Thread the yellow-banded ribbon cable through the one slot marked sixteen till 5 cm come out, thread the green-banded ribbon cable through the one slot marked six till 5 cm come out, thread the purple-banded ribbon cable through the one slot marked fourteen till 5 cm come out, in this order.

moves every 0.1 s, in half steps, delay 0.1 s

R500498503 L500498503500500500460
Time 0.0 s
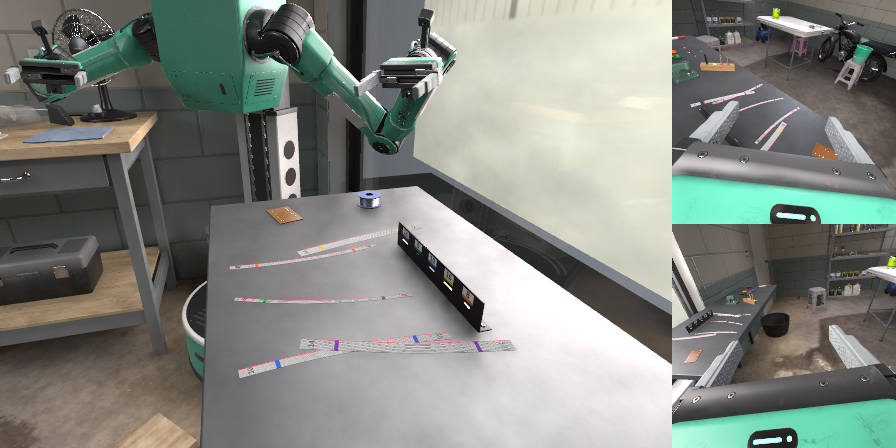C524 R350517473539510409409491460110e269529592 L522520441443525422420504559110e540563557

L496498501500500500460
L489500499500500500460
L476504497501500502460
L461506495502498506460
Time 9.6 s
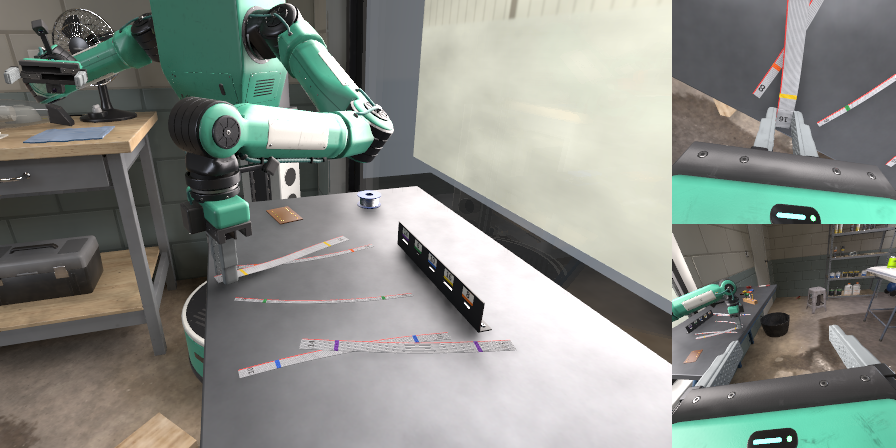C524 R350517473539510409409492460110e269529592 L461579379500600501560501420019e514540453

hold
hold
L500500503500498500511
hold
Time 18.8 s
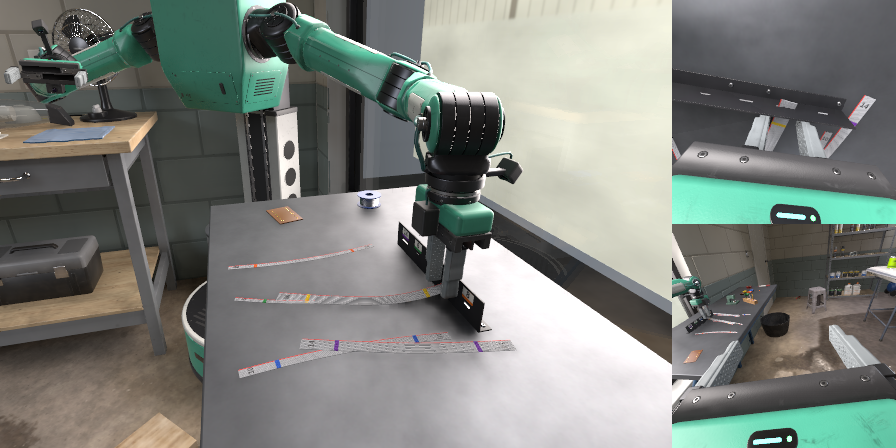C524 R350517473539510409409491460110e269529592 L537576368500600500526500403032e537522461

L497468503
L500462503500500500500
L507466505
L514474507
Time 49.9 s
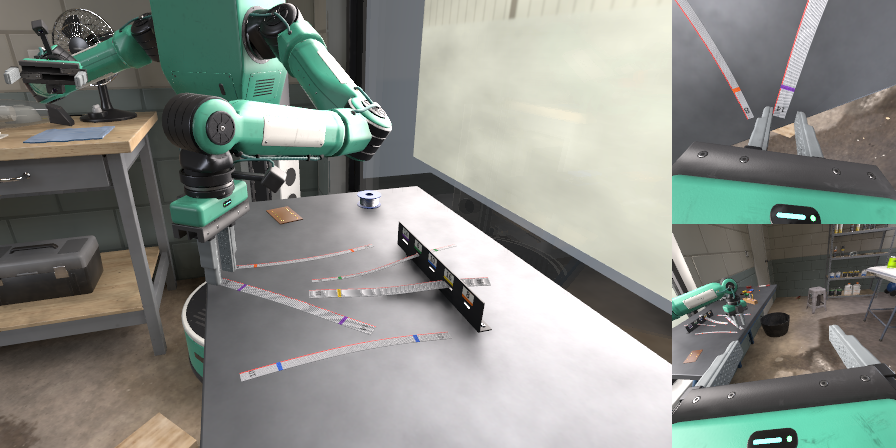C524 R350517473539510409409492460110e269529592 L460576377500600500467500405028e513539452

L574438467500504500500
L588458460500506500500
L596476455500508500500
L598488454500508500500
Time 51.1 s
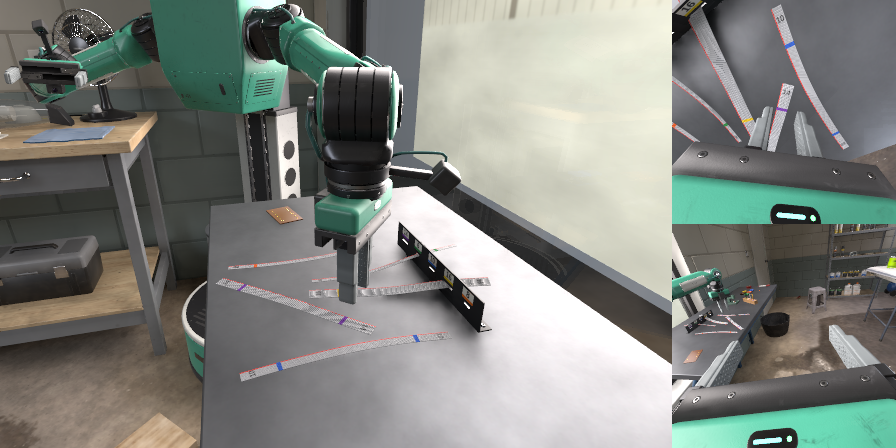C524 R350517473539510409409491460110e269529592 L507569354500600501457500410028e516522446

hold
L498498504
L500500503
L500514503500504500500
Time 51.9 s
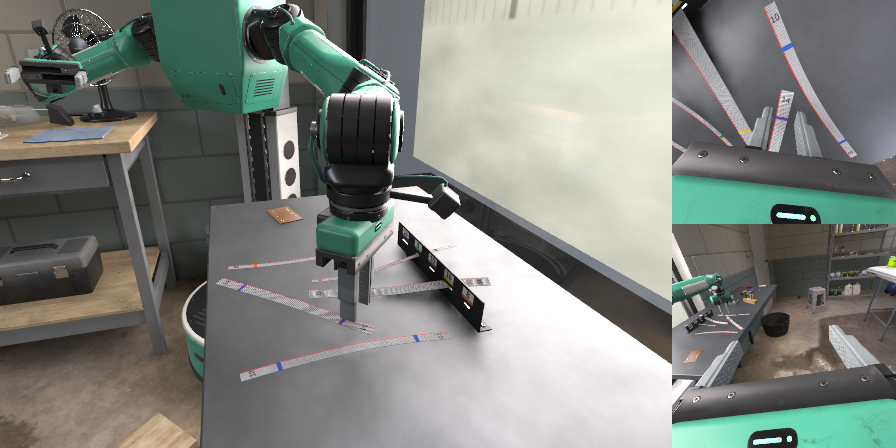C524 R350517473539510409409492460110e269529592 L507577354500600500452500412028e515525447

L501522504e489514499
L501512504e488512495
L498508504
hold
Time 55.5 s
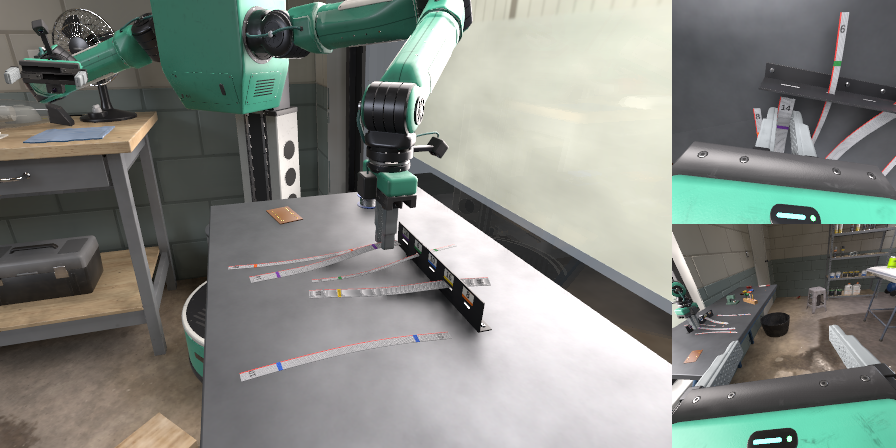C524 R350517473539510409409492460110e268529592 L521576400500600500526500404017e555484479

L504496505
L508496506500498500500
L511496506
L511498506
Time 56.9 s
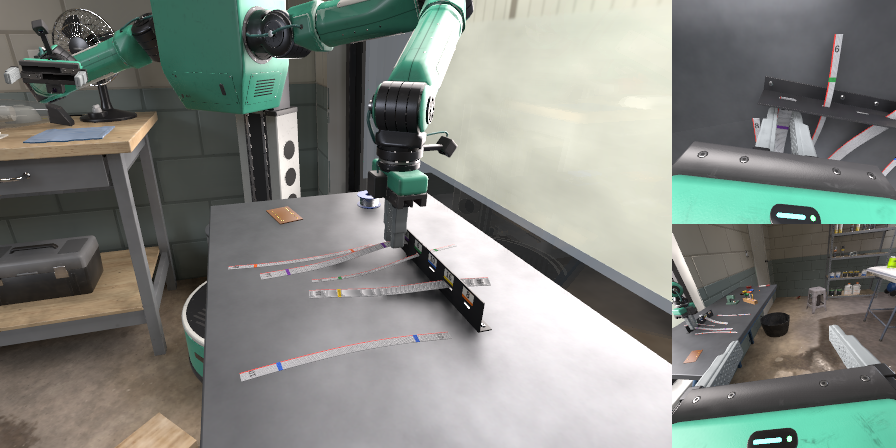C524 R350517473539510409409491460110e268529592 L525576401500600500527500404017e555480479

L511496506
L512496505
L510498505
L504498505
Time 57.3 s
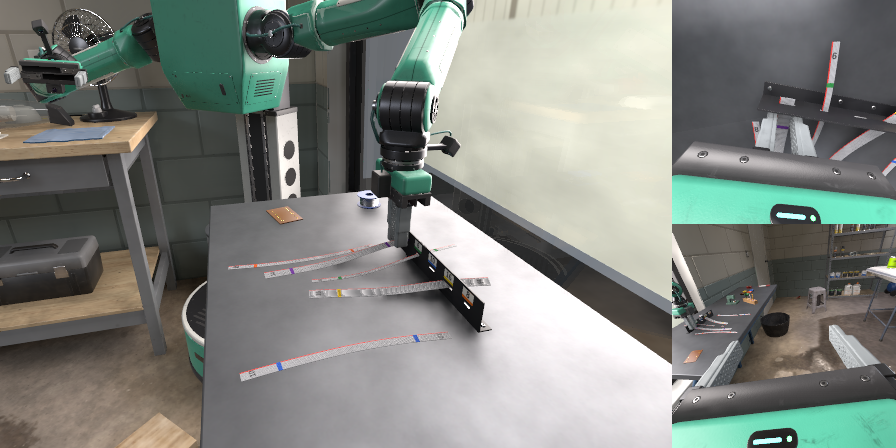C524 R350517473539510409409491460110e268529592 L527576402500600500527500404017e555478480

L501496504499500498513
hold
L500496503500500500500
L500498503
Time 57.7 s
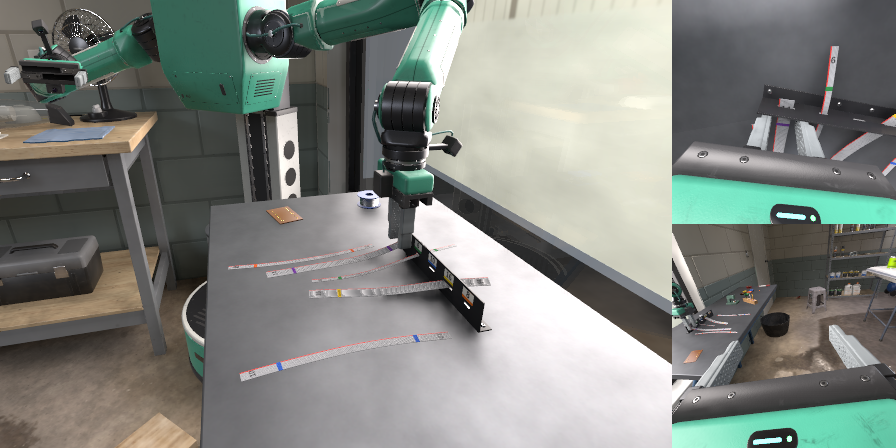C524 R350517473539510409409491460110e268529592 L527576402500600500527500404030e555477480

L500496503
L498488501
L497476503500500500507
L497466503
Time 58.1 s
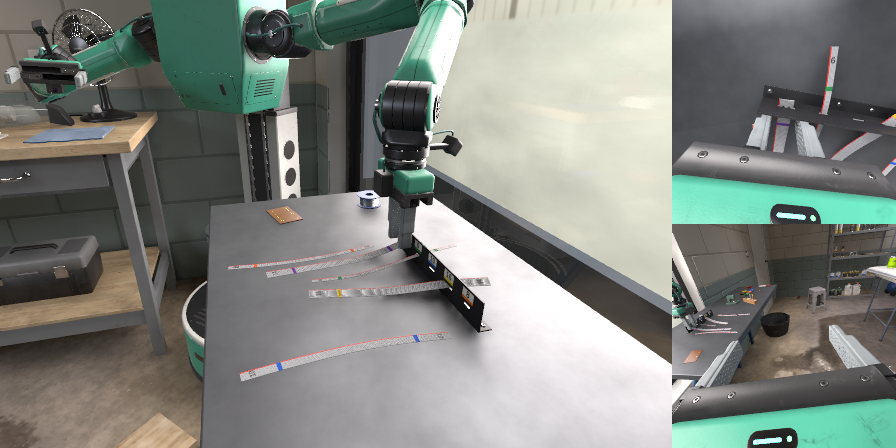C524 R350517473539510409409491460110e268529592 L527575402500600500527500404030e555477480

L500462503
L507466505
L517474507
L525486510
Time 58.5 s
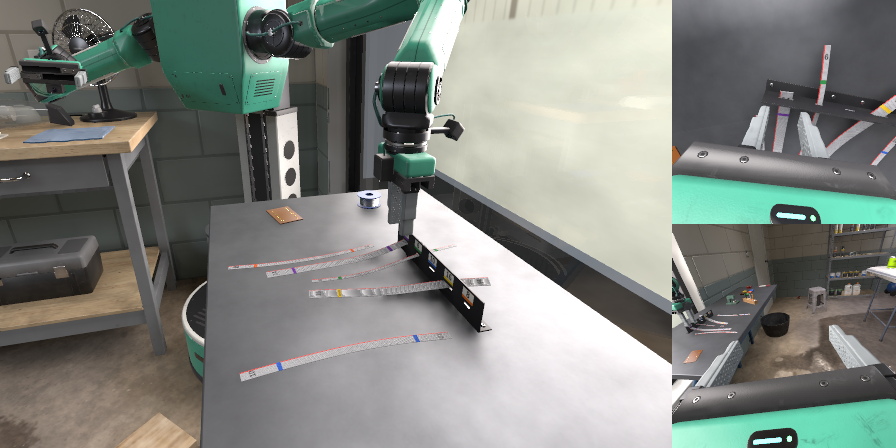C524 R350517473539510409409492460110e268529592 L528569402500600500527500404037e554472481

L530496511
L526510509
L518524508
L507534505
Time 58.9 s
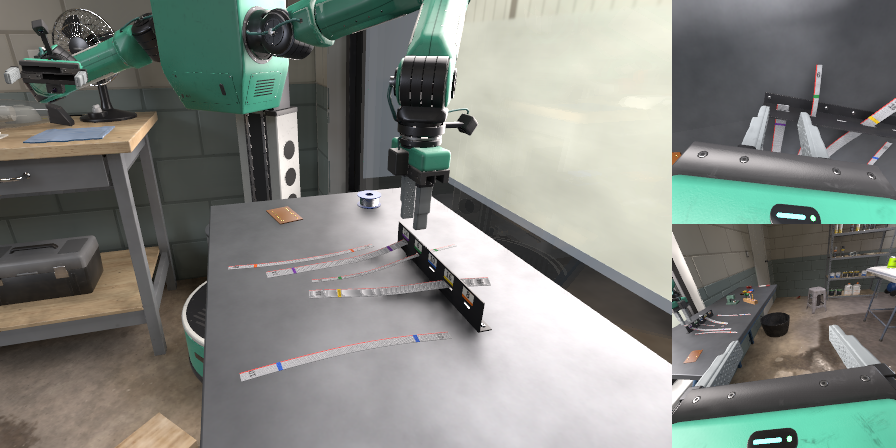C524 R350517473539510409409491460110e268529592 L533568403500600500527500404037e554469483

L498536504
L495530504
L494520502
L498508501
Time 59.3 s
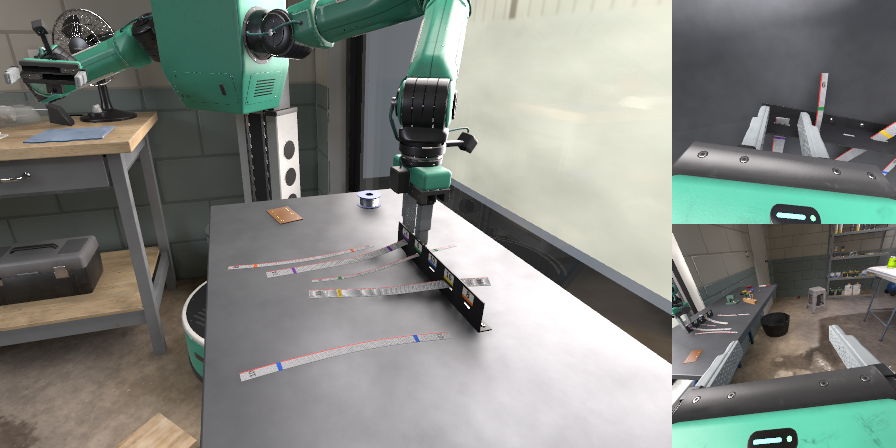C524 R350517472539510409409491460110e268529592 L534576404500600501527501404037e555474481

hold
hold
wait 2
L497498503500500500478
hold
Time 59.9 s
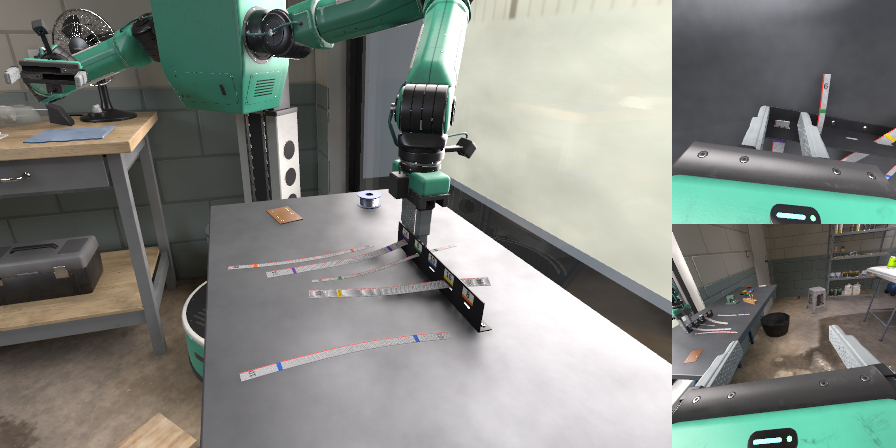C524 R350517473539510409409491460110e268529592 L534577404500600500527500404037e555475481

hold
L500496503
L500496503499500498496
hold
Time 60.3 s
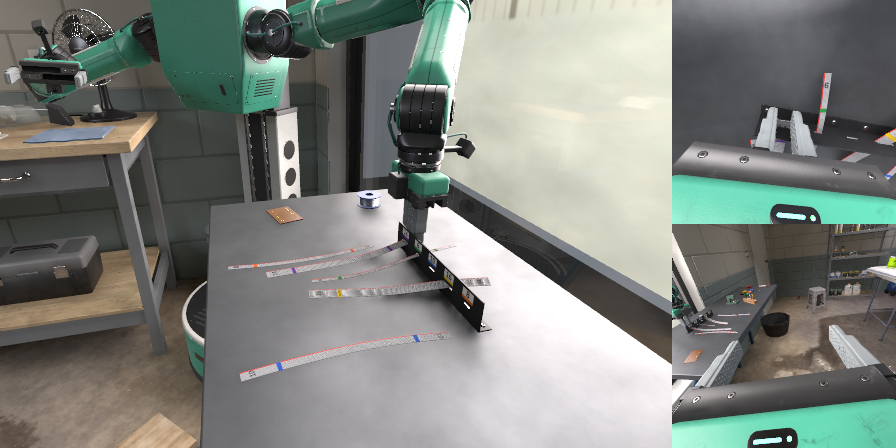C524 R350517473539510409409491460110e268529592 L533577404500600500527501404017e555475481

L501498504
L507498505
L514496507
L530498511
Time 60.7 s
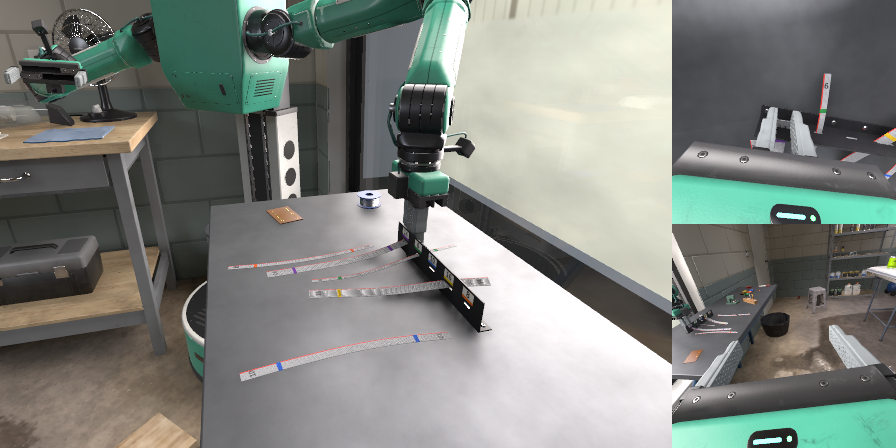C524 R350517473539510409409492460110e268529592 L534577404500600500527500404017e555474481

L544498514
L551498516
L553496518
L546496516
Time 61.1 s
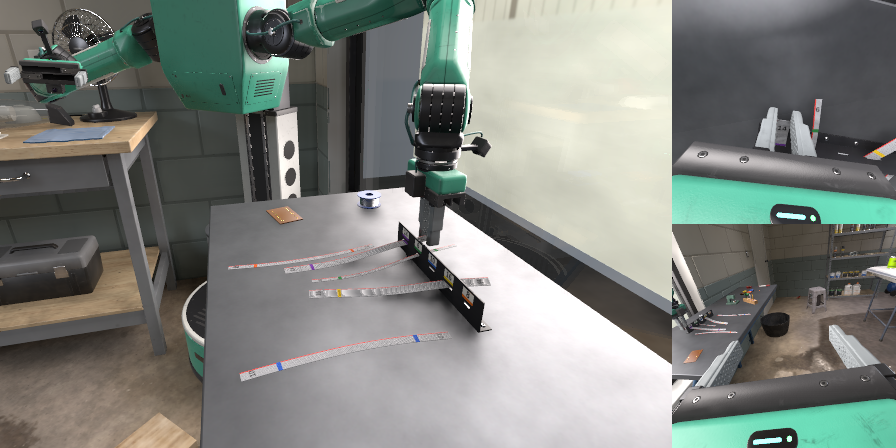C524 R350517473539510409409491460110e268529592 L542577406500600500527500404017e555471482

L533498514
L518498508
L505496503
hold
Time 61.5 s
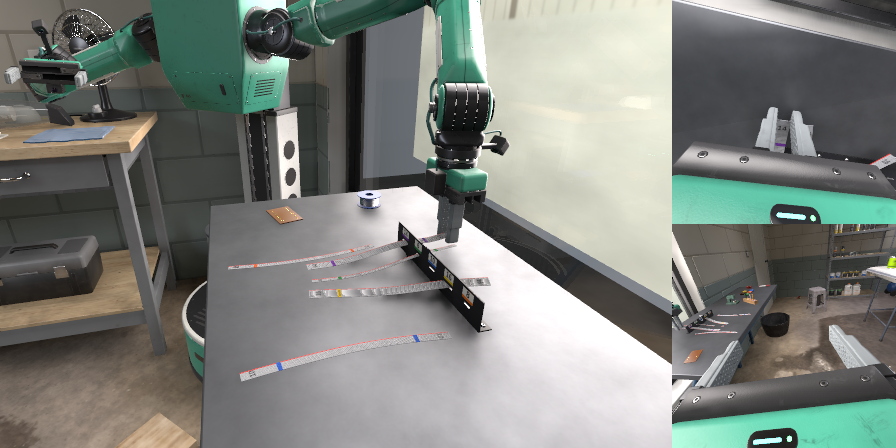C524 R350517473539510409409491460110e268529592 L549577408500600500527500404017e555469484

hold
L500498503500500500517
hold
hold
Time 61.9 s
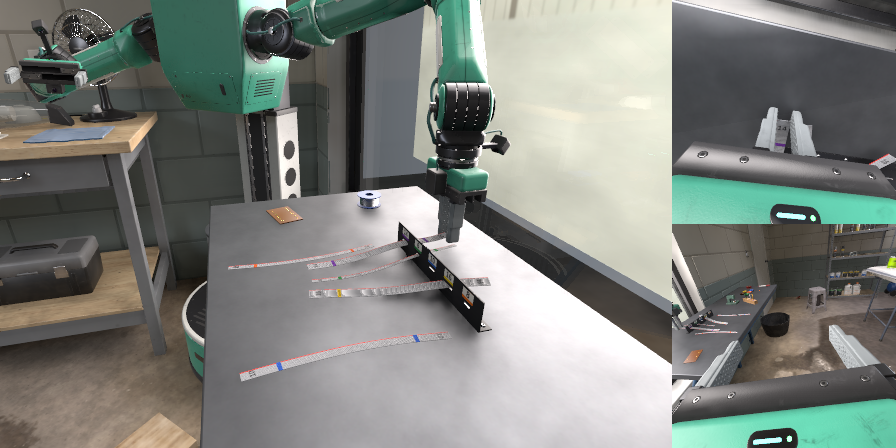C524 R350517473539510409409491460110e268529592 L549577408500600500527500404025e555469484

hold
L500494503
L498482501
L499464496500502500500
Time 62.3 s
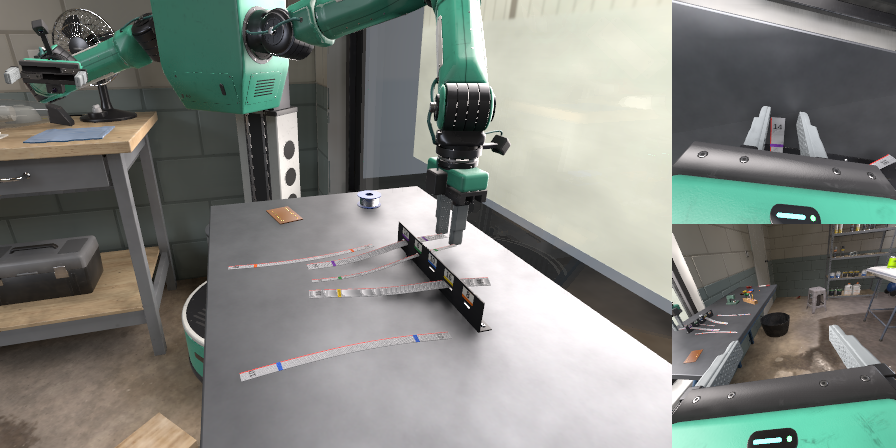C524 R350517473539510409409491460110e268529592 L549577408500600500527500404034e555469484

L499444474500508500500
L498434452500516500496
L495444427500524500500
L494462415500528500500
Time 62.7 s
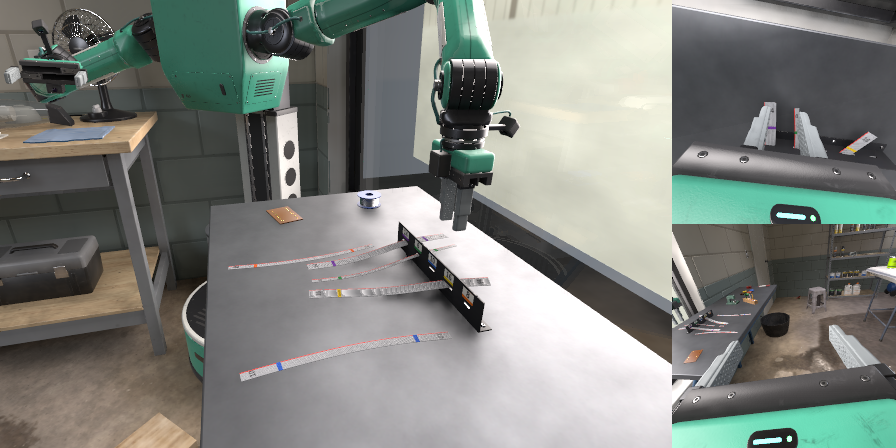C524 R350517473539510409409491460110e268529592 L549567402500600500522500402031e555468484

L497482423498524501500e507630472
L500494442498518501500e504660478
L500500452499514498500e483672472
L500504455499514498500e460654458
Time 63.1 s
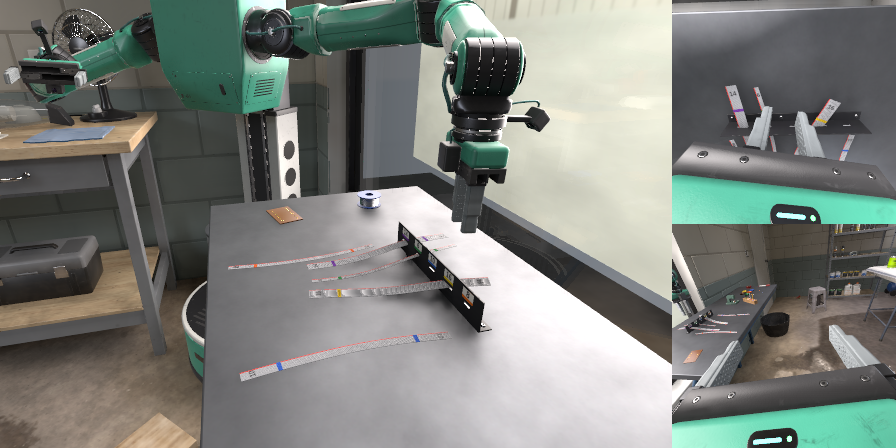C524 R350517472539510409409492460110e268529592 L548562386499600500504500400030e556492478

L492508446499516498500
L491512441499518498500
L492512446499518498500
R500498503 L494510460500514497500
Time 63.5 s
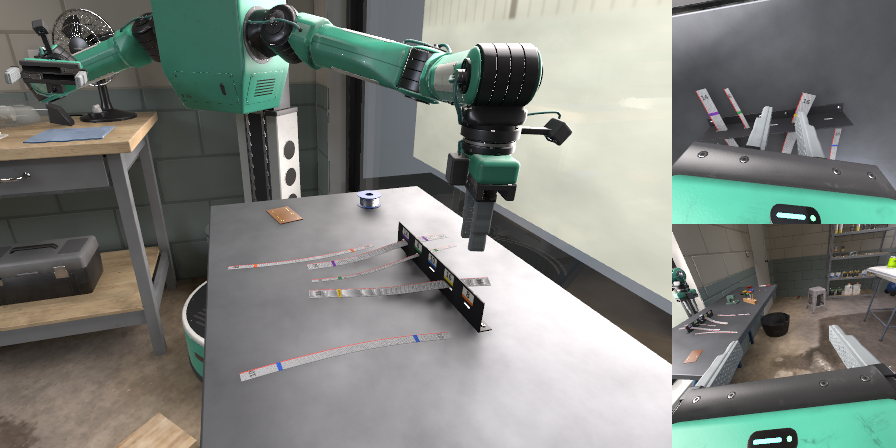C524 R350517473539510409409492460110e268529592 L548564374499600500492500400030e542518465

L497506479500508497500
R501498504 L498502491
L500498500
hold
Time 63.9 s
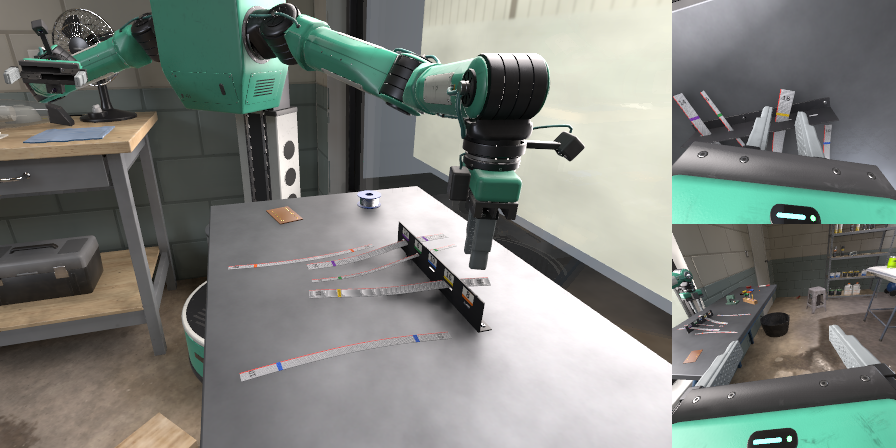C524 R350517473539510409409492460110e268529592 L548566369500600501487501401030e538519461

hold
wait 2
L500496506
hold
hold
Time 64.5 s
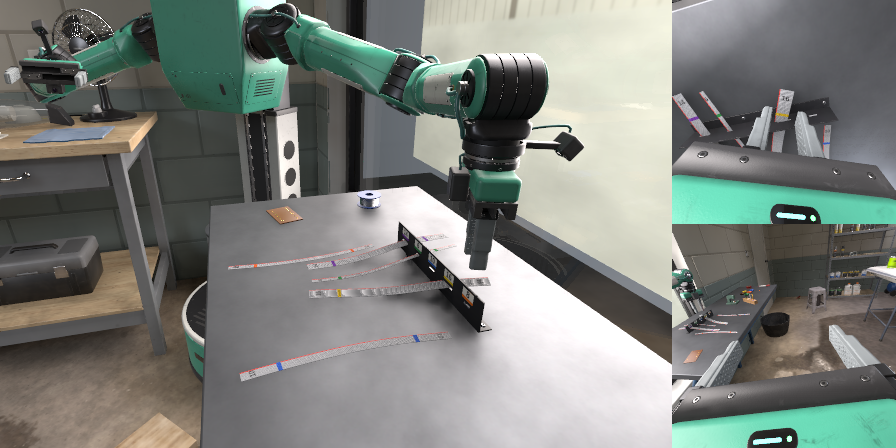C524 R350517473539510409409492460110e268529592 L548566369500600501487501401030e538519462

hold
L507506502
L514518501
L514532501
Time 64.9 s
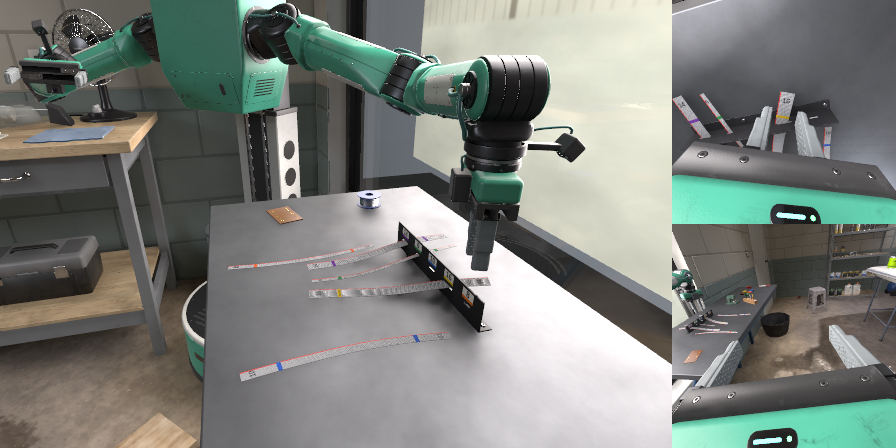C524 R350517473539510409409492460110e268529592 L549567369500600501487501401030e538519461

L507540502
L503538503497502500500
L500526503
L500510503
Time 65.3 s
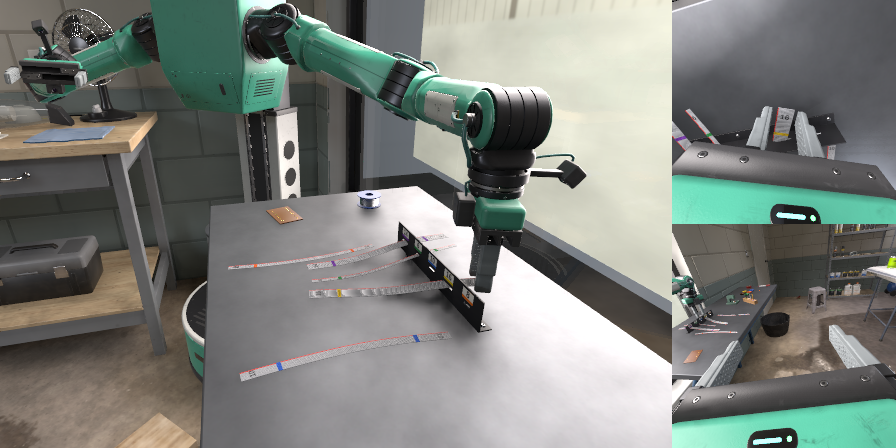C524 R350517473539510409409491460110e268529592 L551576369500600500486500401030e537522461

L498502504
hold
L500496503500500500487
hold
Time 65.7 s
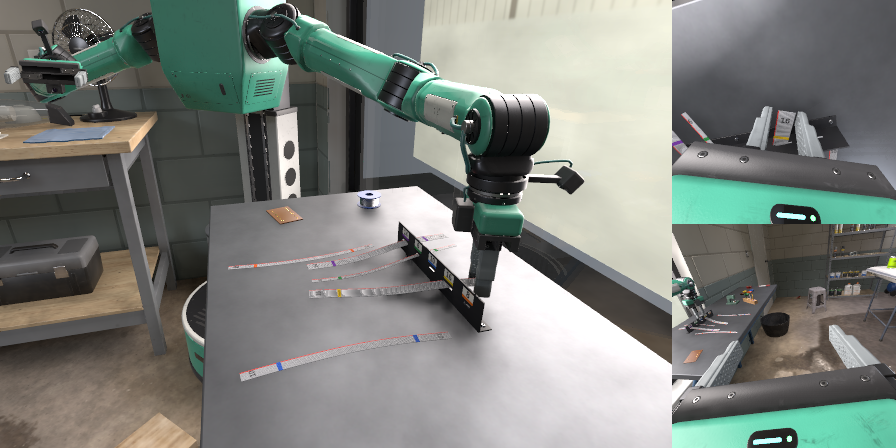C524 R350517473539510409409491460110e268529592 L550576369500600500486500401030e537522462

hold
hold
L501498504500496500500
L507498508500492500496
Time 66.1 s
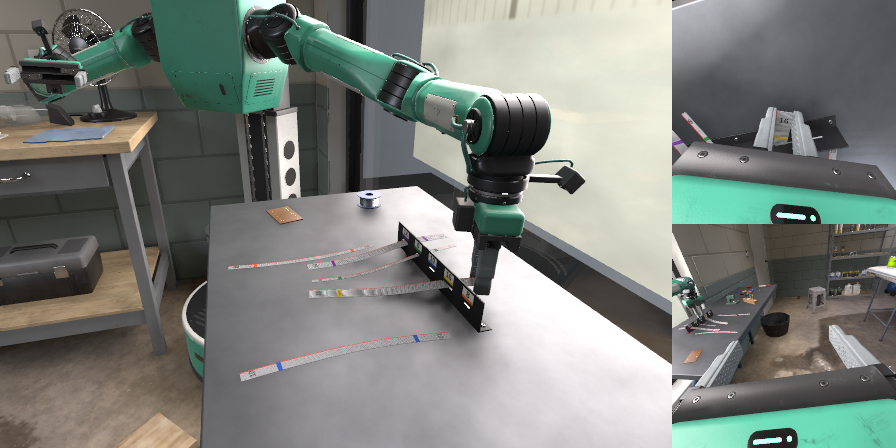C524 R350517473539510409409491460110e268529592 L550576369500600500486500401020e537522461

L516500510500486500500
L525502513500480500500
L525502513500478500500
L518500511500484500500
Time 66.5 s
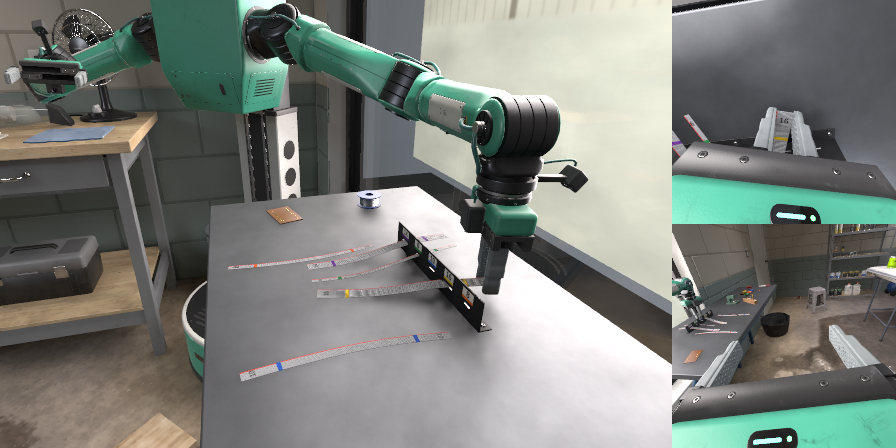C524 R350517473539510409409491460110e268529592 L555577370500600500500500400019e538522462

L509500508500490500500
L503498503
hold
hold
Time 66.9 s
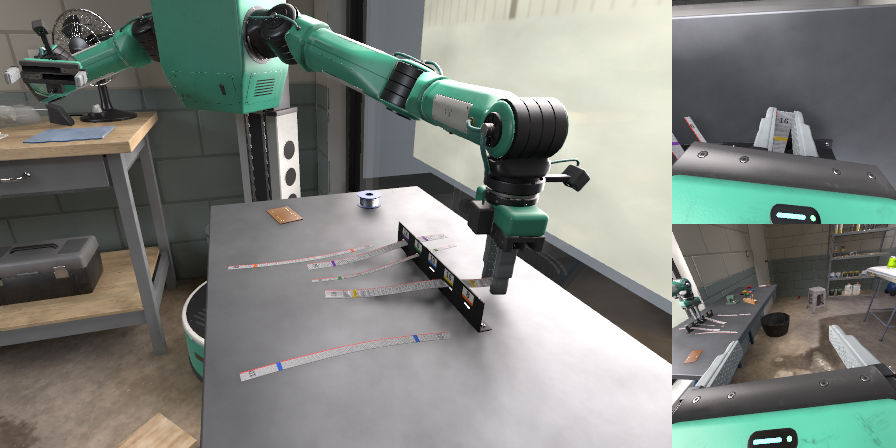C524 R350517473539510409409491460110e268529592 L556578371500600500504500400019e538521463

hold
L500498506499500498525
hold
L500496503500500500500
hold
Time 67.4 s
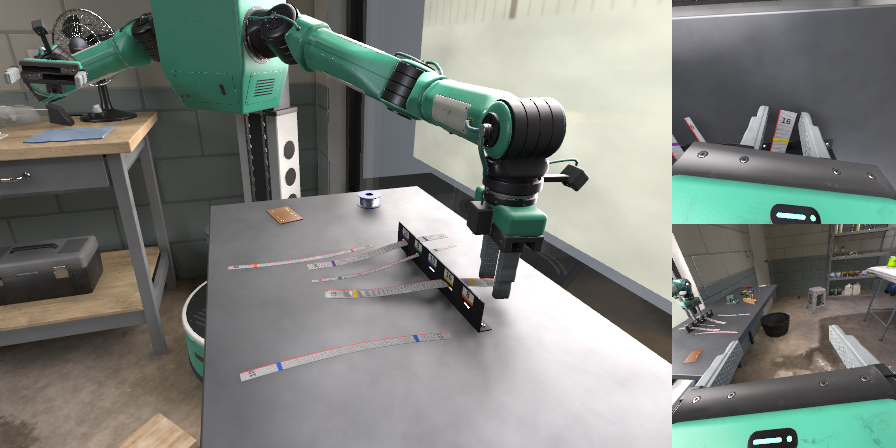C524 R350517473539510409409491460110e268529592 L556578371500600500504500400044e539521463

L497490503
L494478502
L489456499499500498500
L478434496495500497500
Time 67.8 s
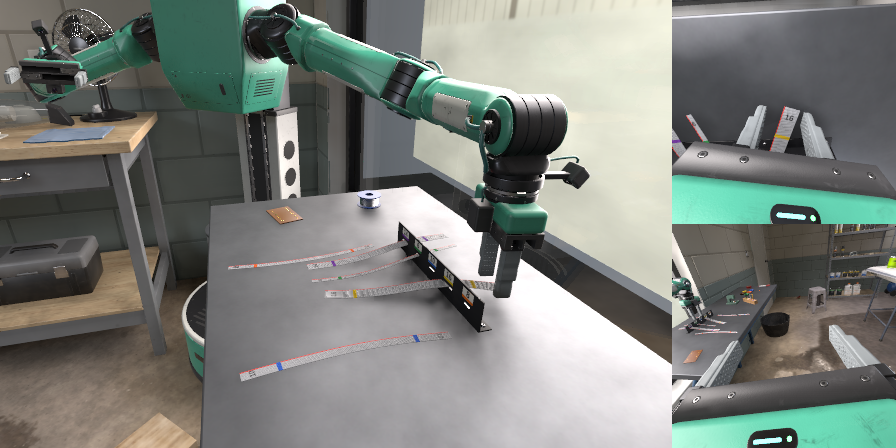C524 R350517473539510409409491460110e268529592 L556575371500600500504500400044e539520463

L468422491486500493535
L460420485475500487500
L450422480469500482500e532480530
L441426478466500482500
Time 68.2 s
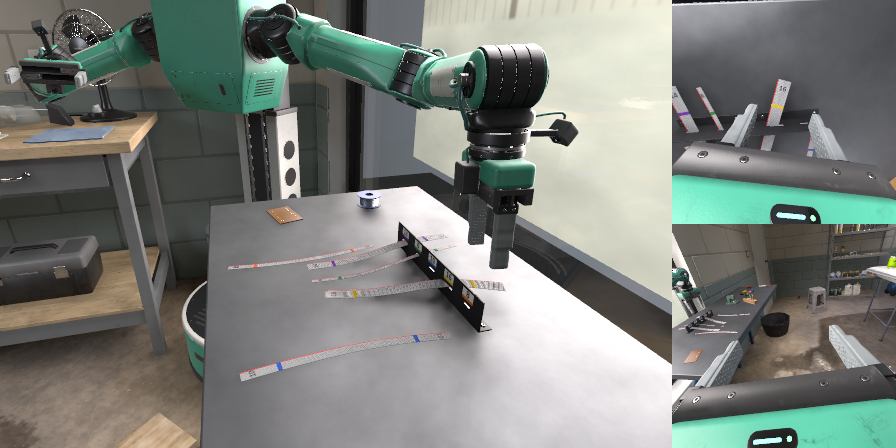C524 R350517473539510409409491460110e268529592 L549560368508599487504487401079e546515468

L439436476467500484500
L445450479471500485500
L456464483478502490500
L471476491486502493500
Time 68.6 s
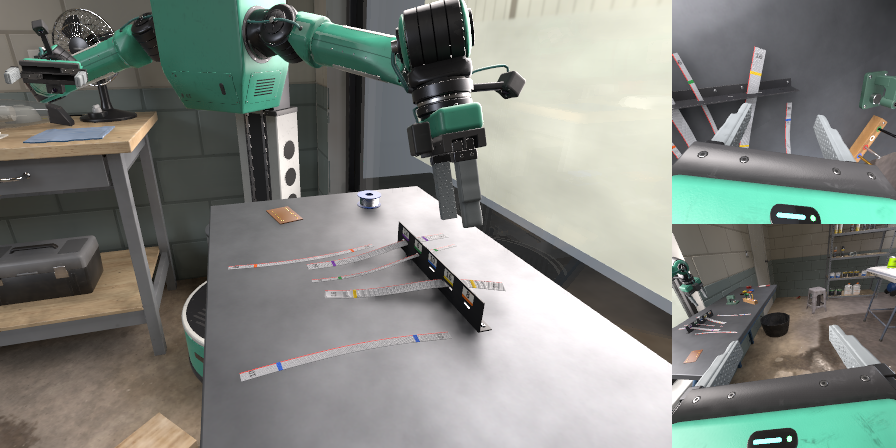C524 R350517473539510409409492460110e269529592 L536548363519592466501465406079e549512471

L483484496492500497500
hold
hold
hold
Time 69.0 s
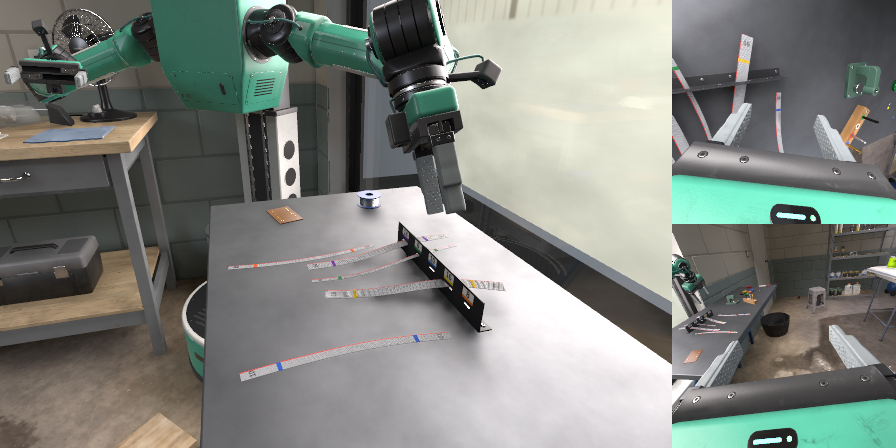C524 R350517473539510409409491460110e269529592 L534545361521590461500460408079e549512471

hold
hold
hold
hold
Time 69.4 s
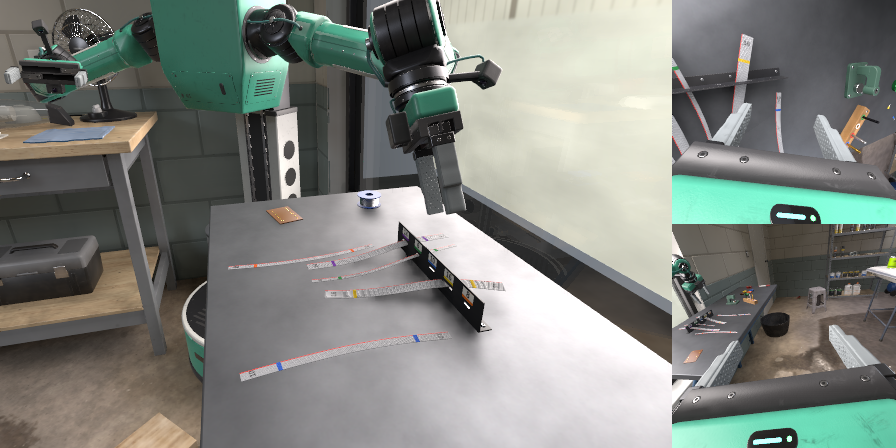C524 R350517473539510409409491460110e269529592 L534545361521590461500461408079e549512471

hold
hold
hold
hold
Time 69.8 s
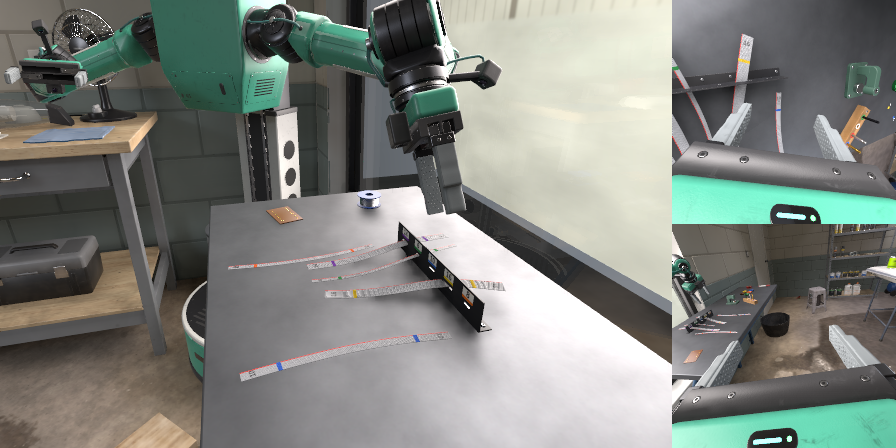C524 R350517473539510409409491460110e269529592 L534545361521590461500461408079e549512471

done
